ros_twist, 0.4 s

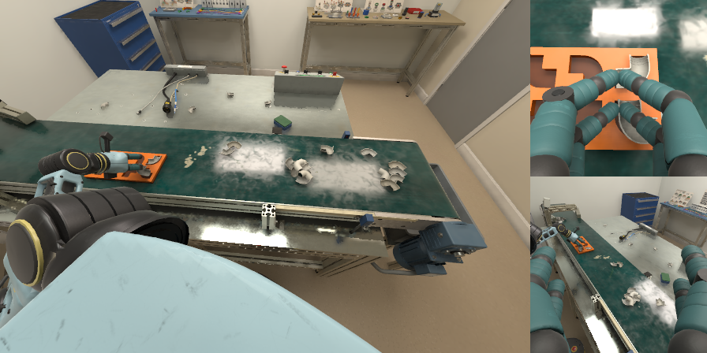R 366 -214 533, 17 97 -16, 98 -16 9, 112, tips 19 -66 131, 19 66 131, -19 66 131, -19 -66 131. L 242 654 61, 62 28 -73, 42 -91 0, 0, tips 19 6 130, 19 -7 130, -19 -6 131, -19 8 131. Base. Head 30 55. Camera 114 36 560, 50 29 -82, 50 -87 0

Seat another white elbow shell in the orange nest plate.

right_twist: {linear: {x: 0.000, y: 0.000, z: 0.000}, angular: {x: 0.00, y: 0.00, z: 0.00}}
right_gripper: {position: 0.112}
right_thumb: {thumb_x: 0.000, thumb_y: 0.000, thumb_z: 0.000}
right_index: {index_x: 0.000, index_y: 0.000, index_z: 0.000}
right_middle: {middle_x: 0.000, middle_y: 0.000, middle_z: 0.000}
right_ring: {ring_x: 0.000, ring_y: 0.000, ring_z: 0.000}
left_twist: {linear: {x: 0.000, y: 0.000, z: -0.032}, angular: {x: 0.00, y: 0.00, z: 0.00}}
left_gripper: {position: 0.000}
left_thumb: {thumb_x: 0.000, thumb_y: 0.000, thumb_z: 0.000}
left_index: {index_x: 0.000, index_y: 0.000, index_z: 0.000}
left_middle: {middle_x: 0.000, middle_y: 0.000, middle_z: 0.000}
left_ring: {ring_x: 0.000, ring_y: 0.000, ring_z: 0.000}
cmd_vel: {linear: {x: 0.000, y: 0.000}, angular: {z: 0.000}}
head: {pan: 0.00, tilt: 0.00}
